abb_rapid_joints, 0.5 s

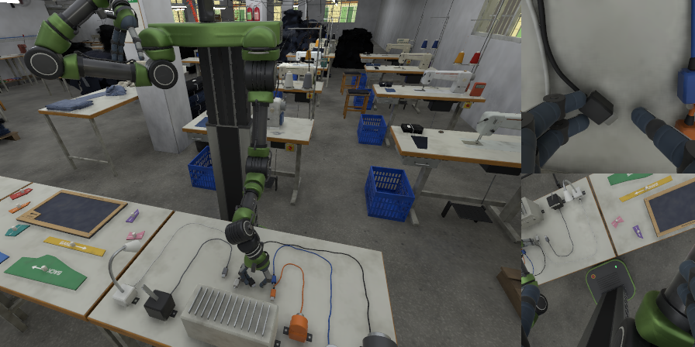R joints 47 96 141 -48 104 36, 239 -232 1528, 28 -1 -96, -32 -94 -8, 126, tips 0 -75 146, 12 74 147, -12 74 147. L joints 2 13 78 -34 -81 -93, 571 288 821, 9 -10 -99, 10 99 -9, 40, tips 0 31 146, 12 -29 147, -12 -25 146. Torso joints 701. Base. Camera 1058 434 1646, -81 -19 -56, -21 98 -2
T_ROB_R: MoveAbsJ [46.8,96.0,141.3,-47.7,104.3,36.5], vmax, fine, tool0;
T_ROB_R: g_MoveTo 126.1;
T_ROB_R: Set_thumb [0.0,-74.8,145.6];
T_ROB_R: Set_index [11.5,73.6,146.7];
T_ROB_R: Set_middle [-11.5,73.6,146.7];
T_ROB_L: MoveAbsJ [2.5,12.7,77.5,-34.1,-81.1,-93.1], vmax, fine, tool0;
T_ROB_L: g_MoveTo 40.3;
T_ROB_L: Set_thumb [0.0,30.7,146.0];
T_ROB_L: Set_index [11.5,-28.6,147.4];
T_ROB_L: Set_middle [-11.5,-24.7,146.0];
Set_torso [701.4];
Set_base [0.0,0.0,0.0];

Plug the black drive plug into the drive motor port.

T_ROB_L: MoveAbsJ [-0.5,16.3,72.4,-37.2,-95.2,-72.2], vmax, fine, tool0;
T_ROB_L: g_MoveTo 42.2;
T_ROB_L: Set_thumb [0.0,29.7,146.0];
T_ROB_L: Set_index [11.5,-34.1,147.5];
T_ROB_L: Set_middle [-11.5,-26.0,145.9];
Set_base [0.0,-0.1,0.0];
